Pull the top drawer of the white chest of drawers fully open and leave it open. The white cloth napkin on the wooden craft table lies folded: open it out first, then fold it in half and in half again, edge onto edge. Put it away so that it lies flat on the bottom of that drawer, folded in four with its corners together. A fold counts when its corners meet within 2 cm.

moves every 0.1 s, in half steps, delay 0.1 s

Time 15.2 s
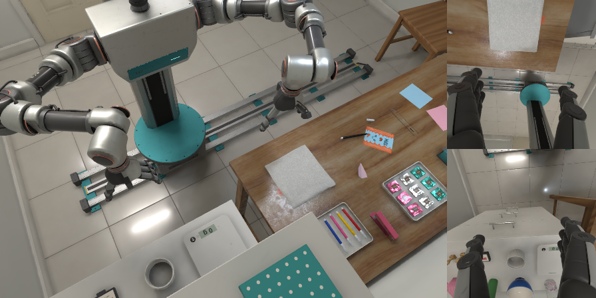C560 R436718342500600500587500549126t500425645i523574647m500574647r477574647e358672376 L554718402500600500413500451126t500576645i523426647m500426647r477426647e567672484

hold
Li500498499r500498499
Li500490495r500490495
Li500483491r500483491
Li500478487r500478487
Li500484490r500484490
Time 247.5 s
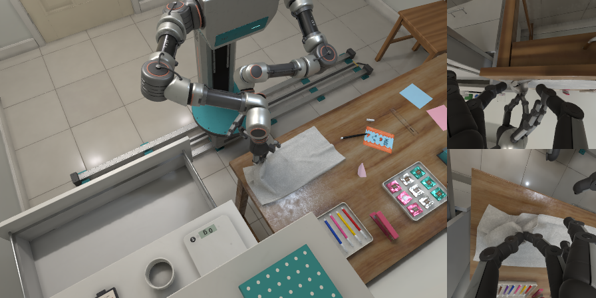C560 R542763389517599499561490579000t500496645i523577645m500509648r477578645e452689418 L535770420516559421598500520050t500535645i523397629m500467647r477398629e606737491

hold
R499488498
R494478499
R488478499
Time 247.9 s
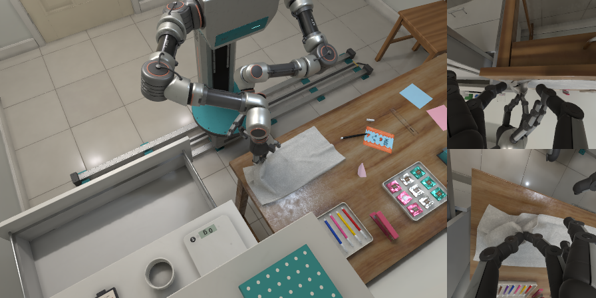C560 R541762389517599499561490579000t500496645i523577645m500509648r477578645e452689419 L536770420516559421598500519050t500535645i523397629m500467647r477398629e607737491

R480484499
R474492498500502500500
R471498499e474492506
R476498498
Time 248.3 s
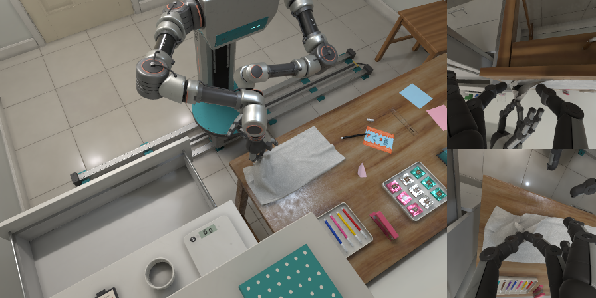C560 R538758388517598499561490579000t500496645i523577645m500509648r477578645e448688419 L536770420516559421598500519050t500535645i523397629m500467647r477398629e607738491

R484498500
R492500500
hold
hold
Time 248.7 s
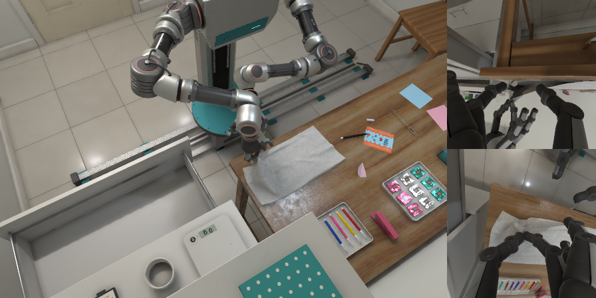C560 R534758388517598499561490578000t500496645i523577645m500509648r477578645e445687420 L536770420516559421598500519050t500535645i523397629m500467647r477398629e607738491

hold
hold
R494508509
R490518516
R490524514
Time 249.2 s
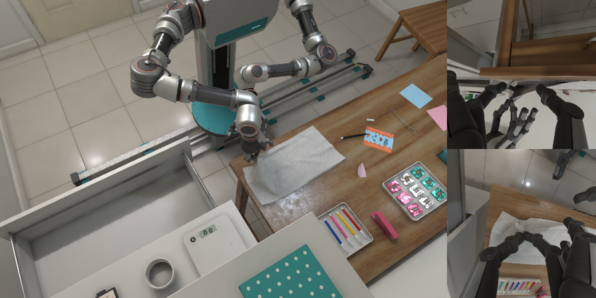C560 R534758388517599499561490578000t500496645i523577645m500509648r477578645e444687420 L536770420516559421598500519050t500535645i523397629m500467647r477398629e607737491

R491526512
R494526509
R497520503
R500510502
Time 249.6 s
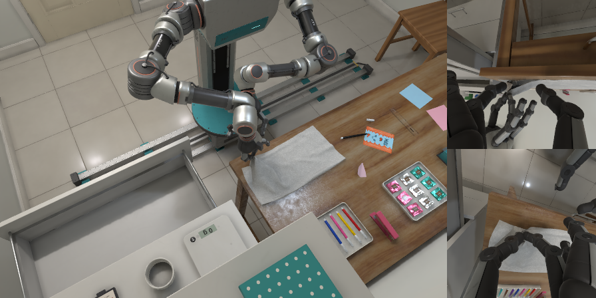C560 R531764391517599499561490578000t500496645i523577645m500509648r477578645e442689420 L536770420516559421598500519050t500535645i523397629m500467647r477398629e607737491

R500502500
R500500500
hold
hold
R503502495
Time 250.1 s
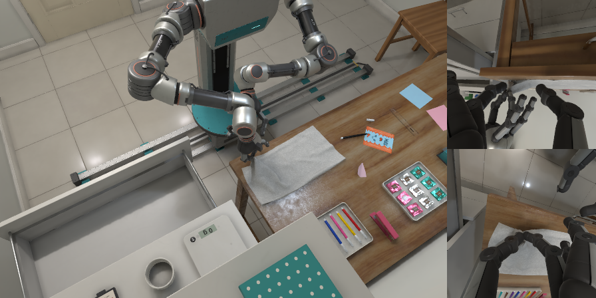C560 R531766392517599499561490578000t500496645i523577645m500509648r477578645e442690420 L536770420516559421598500519050t500535645i523397629m500467647r477398629e607737491

R508502492
R509504490
R509504490
R509504488
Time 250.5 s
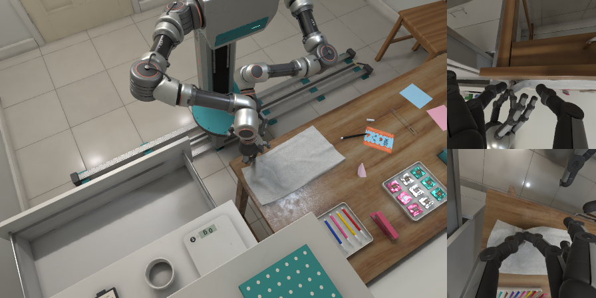C560 R533766390517599499561490578000t500496645i523577645m500509648r477578645e443691420 L536770420516559421598500519050t500535645i523397629m500467647r477398629e607737491

R509504490
R505504495
hold
hold
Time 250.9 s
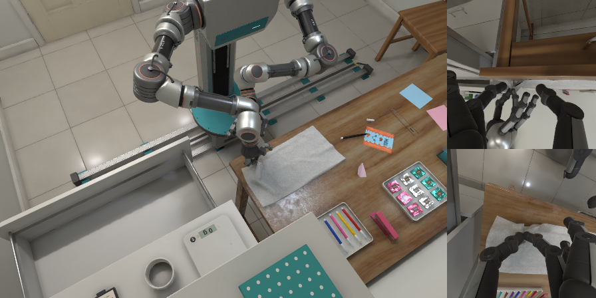C560 R534767388517599499561490578000t500496645i523577645m500509648r477578645e446691419 L536770420516559421598500519050t500535645i523397629m500467647r477398629e607737491

R505502495
R510506492
R512508493
R512510493
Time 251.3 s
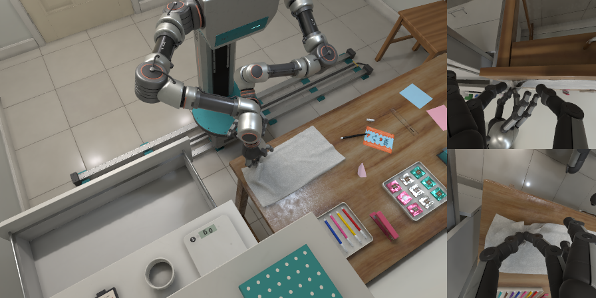C560 R535768387517599499561490578000t500496645i523577645m500509648r477578645e447692419 L536770420516559421598500519050t500535645i523397629m500467647r477398629e607737491

R510512494e515500498
R505512495
R503506497
hold
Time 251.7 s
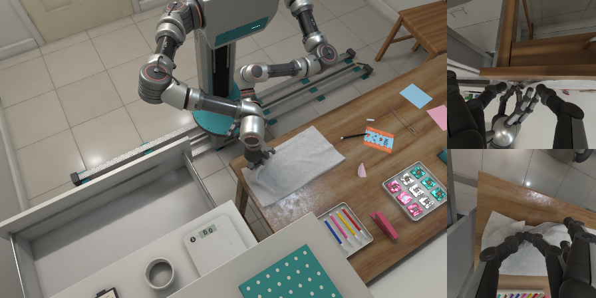C560 R537770386517599499561490578000t500496645i523577645m500509648r477578645e450692418 L536770420516559421598500519050t500535645i523397629m500467647r477398629e607737491

hold
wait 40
Rt500533476i500501500m500449456r500501499 L522494512507498504500
Rt500519486i500509496m500464474r500508495 L548488524515496508500
Rt500495497i500515492m500494493r500519489 L568484531519494513500
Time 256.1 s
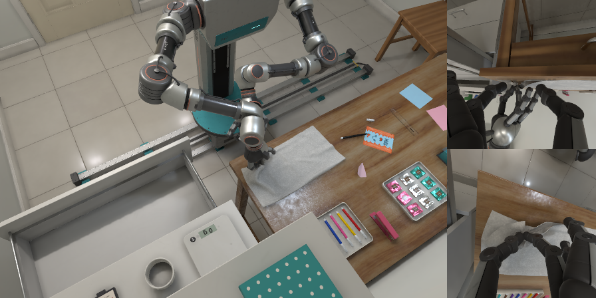C560 R537770386517599499561490578000t500496645i523577645m500509648r477578645e450692418 L537769421516561422598501520050t500535645i523397629m500467647r477398629e608737492

Rt500480500i500519489m500513498r500518489 L580482536523494514500
Rt500478501i500514491m500515499r500513491 L583482533527494515500e570488534
Rt500479502i500511492m500517501r500510492 L582484526529492517500e566486535
Rt500490501i500507494m500508501 L578488517529492517500
